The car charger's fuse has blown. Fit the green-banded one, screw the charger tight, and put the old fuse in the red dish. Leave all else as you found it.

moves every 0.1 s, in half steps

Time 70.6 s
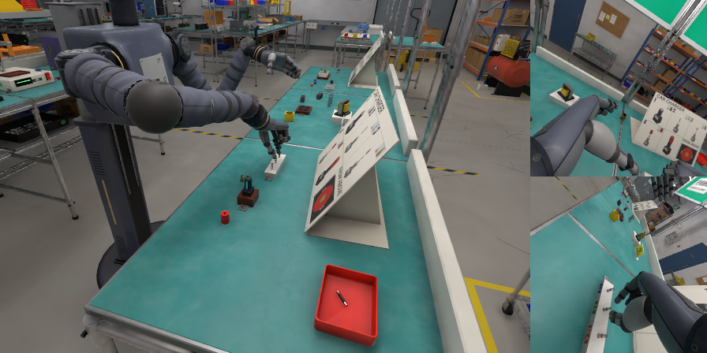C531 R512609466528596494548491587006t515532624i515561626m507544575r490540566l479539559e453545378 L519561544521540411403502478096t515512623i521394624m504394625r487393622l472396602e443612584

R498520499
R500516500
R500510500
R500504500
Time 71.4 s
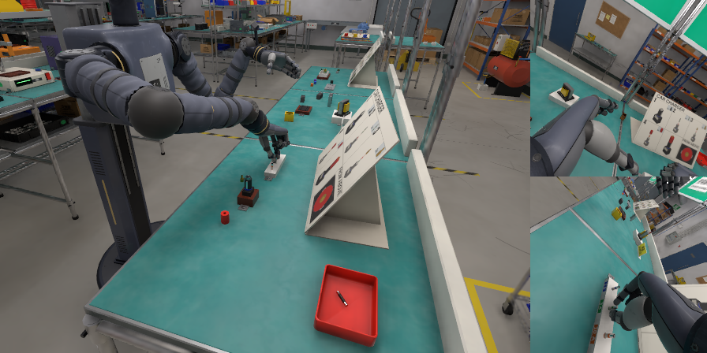C531 R512613466528596494548491587001t515534624i516558626m507544575r490540566l479539559e453547379 L519561544521540411403502478096t515512623i521394624m504394625r487393622l472396602e443612584

Rt500505500i501493499
Rt500505500
Rt500503499m500500499
Rt501508497i501492497m500500497r500501498l500501498
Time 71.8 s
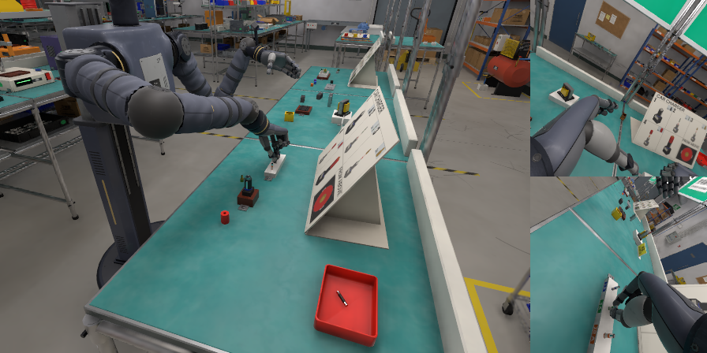C531 R512613466528596494548491587000t515537625i516554626m507544574r490540566l479539559e453547379 L519561544521540411403502478096t515512623i521394624m504394625r487393622l472396602e443612584

Rr500500497l501500497
R500498500t501509497i502491497m500500497l501500497
R500484500m500500497r500500497l501501498
R499468497m500500497r500500497l500500498
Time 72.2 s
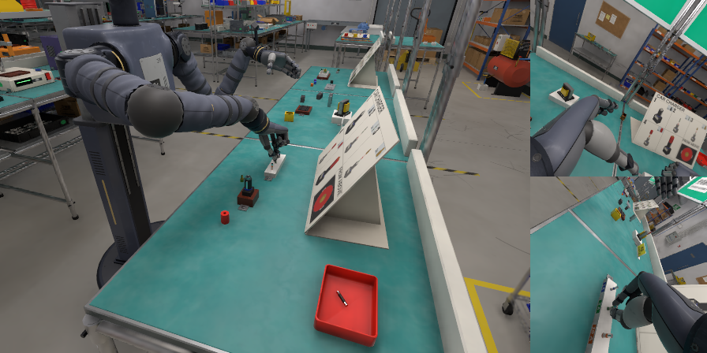C531 R512611466528596494548491587000t515537624i517554626m507544570r490540562l479540556e453546378 L519561544521540411403502478096t515512623i521394624m504394625r487393622l472396602e443612584

R497450492
R492436483500502500500i500491497m500500497r500500497l500500498
R487422470e470446474
R483416460500502500500e458444466
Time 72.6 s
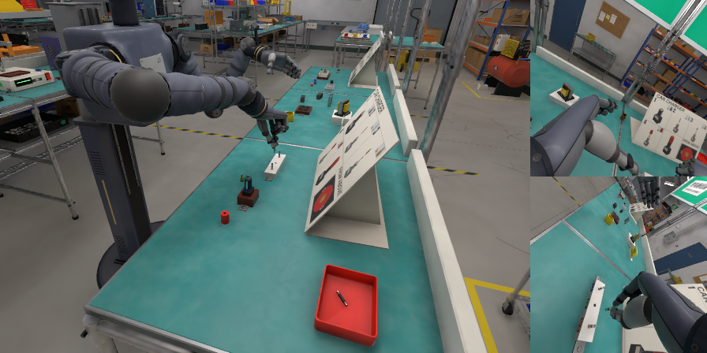C531 R510596462529596494549491587000t515537624i516553626m507544567r490540559l479540554e449538375 L519561544521539411403502478096t515512623i521394624m504394625r487393622l472396602e443612584

R474434439500504500500m500500497r500501499l500501499e442462457
R467460420e426484448
R463482410e415494445
R460496406501502503500r500501499l500501499
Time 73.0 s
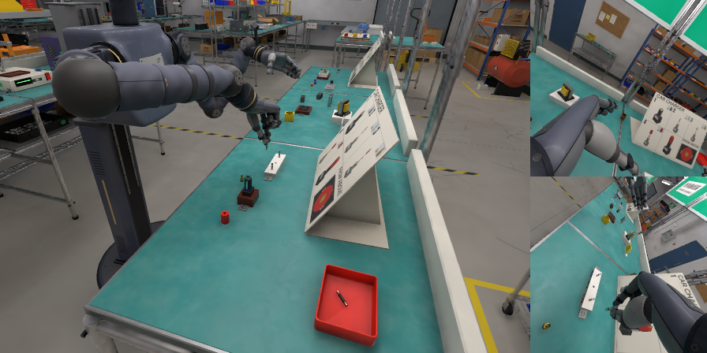C531 R504589447529596494550491586000t515537624i516553626m507544564r490541558l478541553e434533364 L519561544521539411402502478096t515512623i521394624m504394625r487393622l472396602e443612584

R461500404
R461502404499502502500
R462502407500502500500
R464504412500504500500
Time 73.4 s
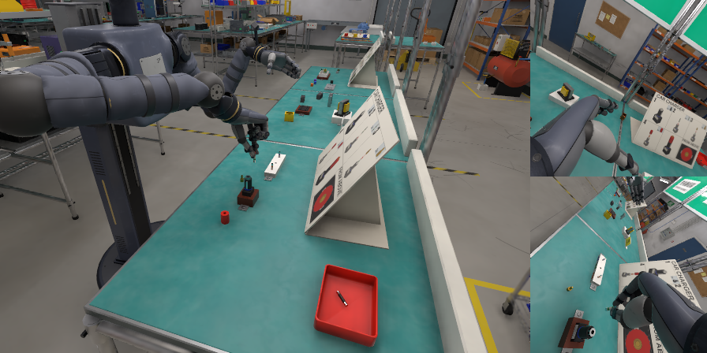C531 R496589427528596494552490585000t515537624i516553626m507544564r490542558l478541552e413537355 L519561544521539411402502478096t515512623i521394624m504394625r487393622l472396602e443612584

R473518436
R487530466
R497524488
hold
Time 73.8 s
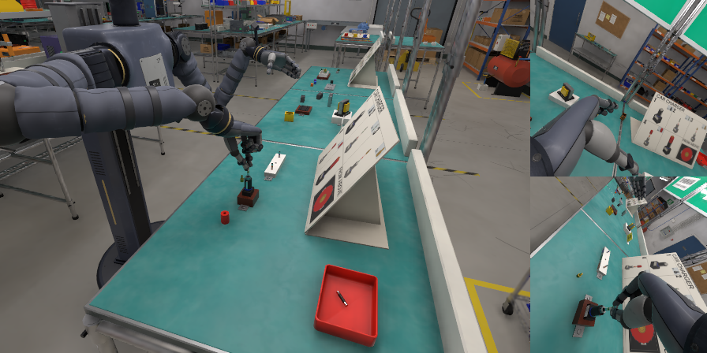C531 R492593418528596493553490584000t515537624i516553626m507544564r490542558l478541552e404540353 L519561544521540411403502478096t515512623i521394624m504394625r487393622l472396602e443612584

hold
hold
R499502502
R499506502
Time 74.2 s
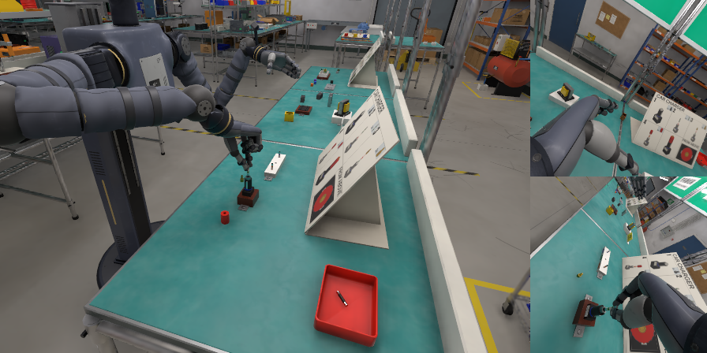C531 R492593418528596493553490584000t515537624i516553626m507544564r490542558l478541552e404540353 L519561544521540411403502478096t515512623i521394624m504394625r487393622l472396602e443612584

R499508502
R500506500
R500504500
R502504501
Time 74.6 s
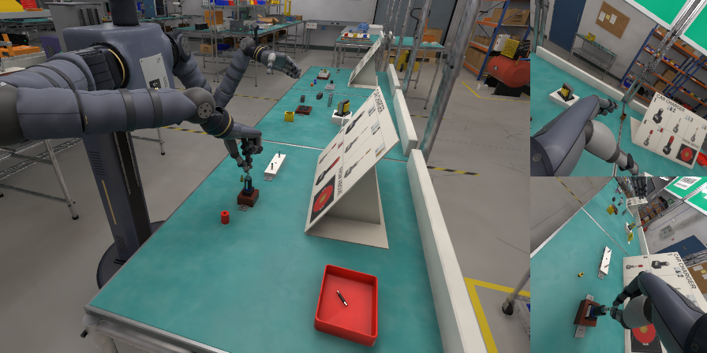C531 R492595418528596493553491584000t515537624i516553626m507544564r490542558l478541552e404541353 L519561544521540411403502478096t515512623i521394624m504394625r487393622l472396602e443612584

R500504500
R500504500
hold
hold
hold
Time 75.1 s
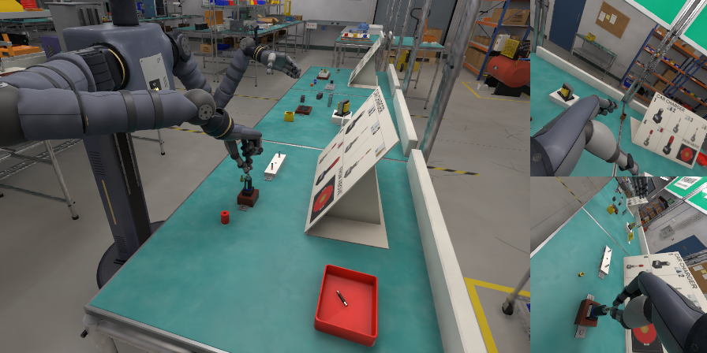C531 R492595418528596493553491584000t515537624i516553626m507544564r490542558l478541552e404541353 L519561544521540411403502478096t515512623i521394624m504394625r487393622l472396602e443612584

R500506500t502509498r500501500
R498512499
R498514499
R500514500t502507498i501494498e504496502
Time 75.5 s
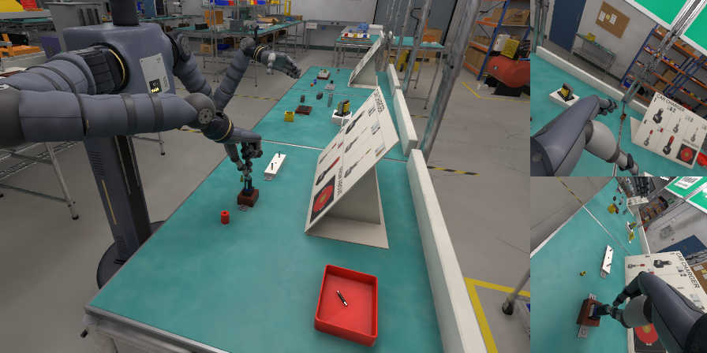C531 R492598418528596493553491584000t515537625i516554626m507544564r490543558l478541552e404541353 L519561544521540411403502478096t515512623i521394624m504394625r487393622l472396602e443612584

Rt500502499i500498499
Rt500499500i500501500
Rt500498500i500502500
Rt500497500i500503500
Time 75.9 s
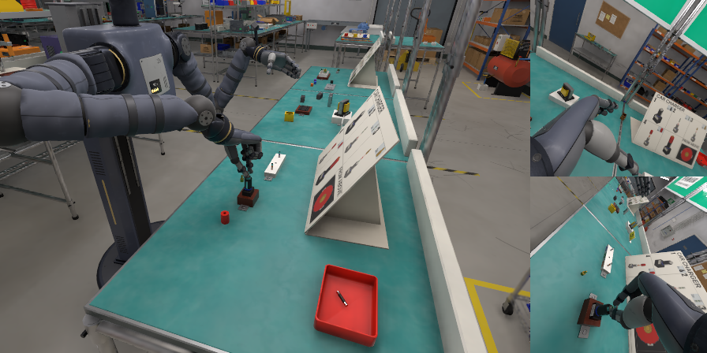C531 R492598418528596493553491584000t515535625i516555626m507544564r490543558l478541552e405541353 L519561544521540411403502478096t515512623i521394624m504394625r487393622l472396602e443612584

Rt500496500i499504500
Rt500495500i499507500m500499504r500500502l500499502
Rt500498500m500500504r500498506l501497503
Rl501498504
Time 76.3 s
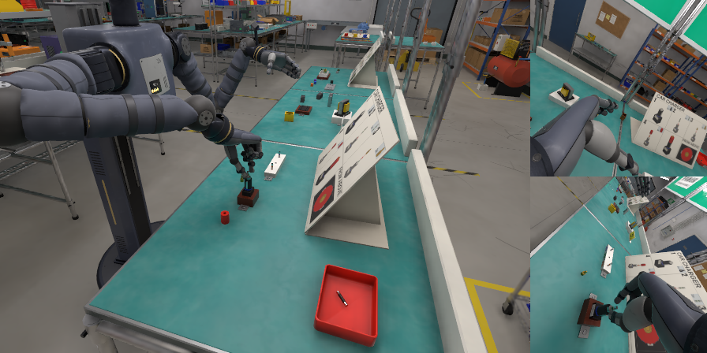C531 R492598418528596493553491584007t515531625i515562626m507544568r490541561l478539554e405541353 L519561544521540411403502478096t515512623i521394624m504394625r487393622l472396602e443612584

Ri500501500m500500502r499500503l501498503
R500496500m500500502r500500502l500500502
R499476502r500500502l500500502
R496456509498496499500m500500502
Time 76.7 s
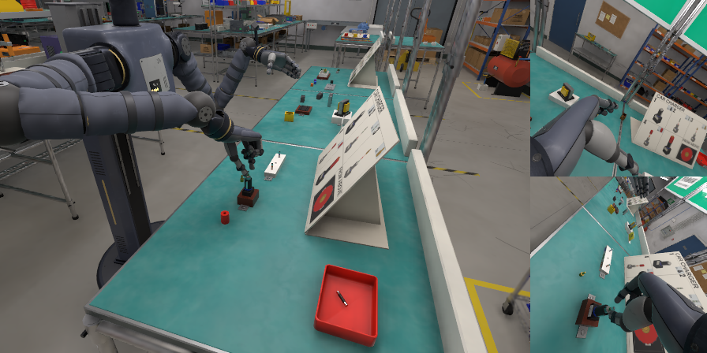C531 R492595418528596493553491584007t515531625i515562626m507544570r490541565l479539557e405540353 L519561544521540411403502478096t515512623i521394624m504394625r487393622l472396602e443612584

R488460543498486499500m500500502r500500502l500500502
R482480577499478497500r500499501
R480512592499474497500m499500502
R480540585499472497500m499500502e554500511
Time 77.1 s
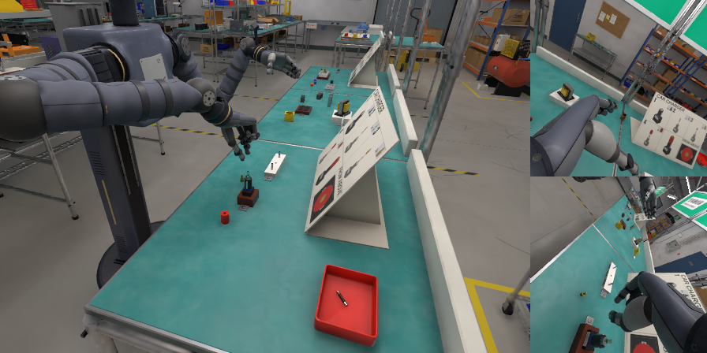C531 R488594434531595497538491592006t515531625i516562626m506544572r490540566l478539559e411539355 L519561544521540411403502478096t515512623i521394624m504394625r487393622l472396602e443612584

R483570565499472497500m500500502e550512511
R489584541499474497500m500500502e545522513
R491578525501480498500
R495556515501486498500
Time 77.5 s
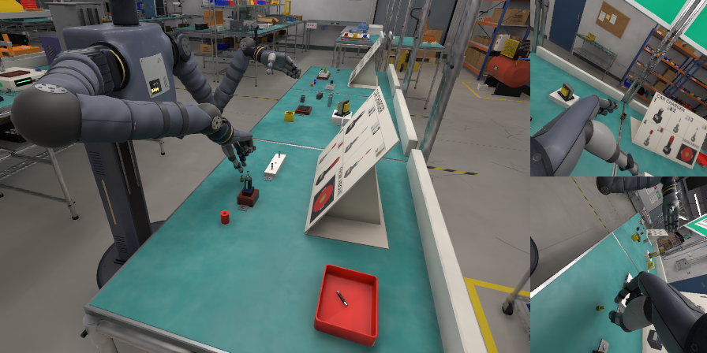C531 R486610442532595501522491597006t515531625i516562626m506544574r490540566l478539559e421542357 L519561544521540411403502478096t515512623i521394624m504394625r487393622l472396602e443612584

R497530507
hold
hold
hold
R500510500
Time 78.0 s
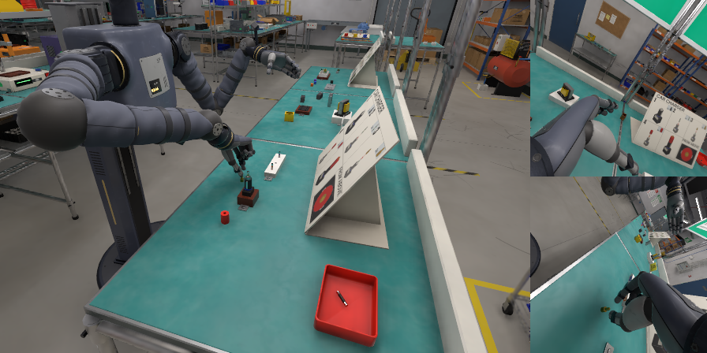C531 R486612443532595502520491597006t515531625i516562626m506544574r490540566l478539559e422544358 L519561544521540411403502478096t515512623i521394624m504394625r487393622l472396602e443612584

R499522497
R499524497
R499518497
R500512500
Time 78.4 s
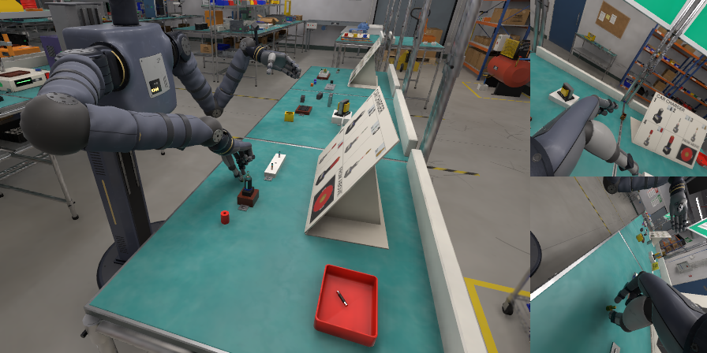C531 R486616443532595502520491597006t515531625i516562626m506544574r490540566l478539559e422546358 L519561544521540411403502478096t515512623i521394624m504394625r487393622l472396602e443612584

hold
R500500500
Rt500506500i500494500
Ri501493500
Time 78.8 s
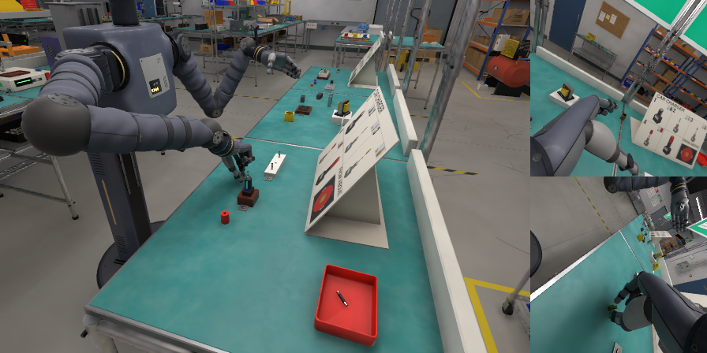C531 R486617443532595502520491597003t515534625i515560626m506544574r490540566l478539559e422546358 L519561544521540411403502478096t515512623i521394624m504394625r487393622l472396602e443612584

Rt500507500i501493500
Rt500506499i501493499
R500496500t500502499
R501482498t501506498i501493498m500500499r500500499
